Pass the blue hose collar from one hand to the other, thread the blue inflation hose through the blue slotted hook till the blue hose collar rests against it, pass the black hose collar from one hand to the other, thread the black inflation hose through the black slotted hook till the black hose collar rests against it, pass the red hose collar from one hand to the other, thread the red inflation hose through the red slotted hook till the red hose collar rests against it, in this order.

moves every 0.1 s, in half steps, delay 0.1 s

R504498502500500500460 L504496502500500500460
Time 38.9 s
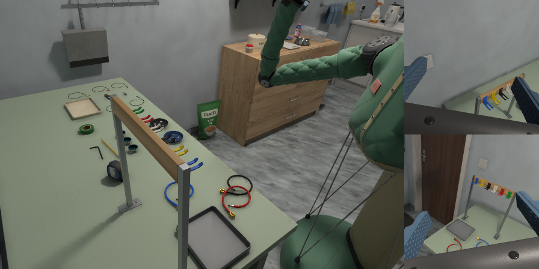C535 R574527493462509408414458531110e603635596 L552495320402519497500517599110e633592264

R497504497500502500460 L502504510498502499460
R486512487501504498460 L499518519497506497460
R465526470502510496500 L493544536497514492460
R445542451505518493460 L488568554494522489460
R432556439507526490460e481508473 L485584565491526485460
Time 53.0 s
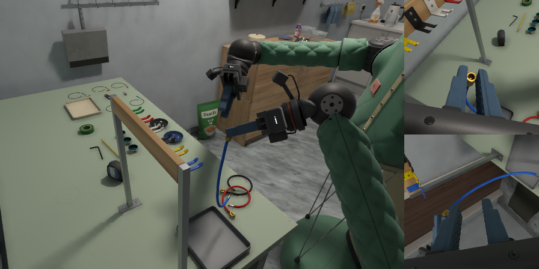C535 R518591405472553420525584548028e568593566 L518586371414548517539540583013e619651294

R497486527512490527500 L487476458521450491500e455474509
R496486529512490527500 L487480460522450494500e475434468
R499486528514490530500 L487478458523448497500e487406444
R500484526514490528500 L489480459523450497500e489404450
R497482527515490526500 L487480460522450499500e485408459
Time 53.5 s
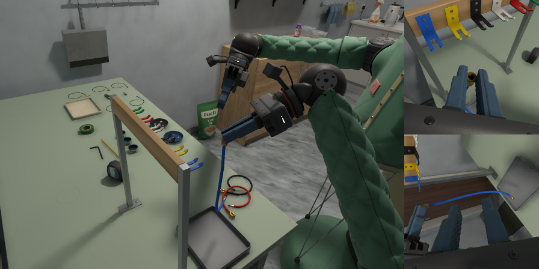C535 R517588412465555424497580559028e570586572 L514580359416553486495519598013e610637290

R495486526514490523500 L484484465522452500500e482420471
R494488524512492523500 L483488469521456502500e481434483
R497486518510494517500 L487492479514468502500e483456493
R500488511506496511500 L493494486508480501500e487476499
R501492507504498506500 L498496495506488500500e490490502
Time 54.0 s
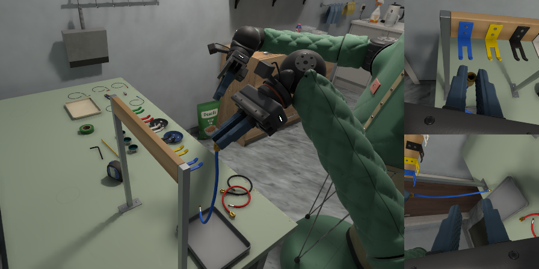C535 R515585418459556428477570567028e572579577 L510578351426557464458502591013e606616282

R503494503
hold
L504496502
hold
hold
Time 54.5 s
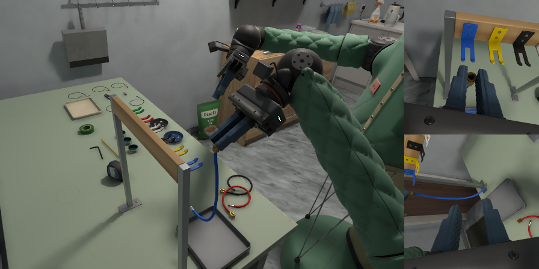C535 R515584419459556428476569568028e572578577 L509578350427557463455500589013e606614281

hold
hold
hold
hold
hold
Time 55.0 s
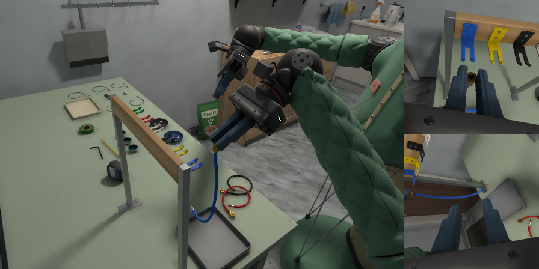C535 R515584419459556428476569568028e572578577 L509578350427557463455500589013e606614281

hold
hold
hold
hold
hold
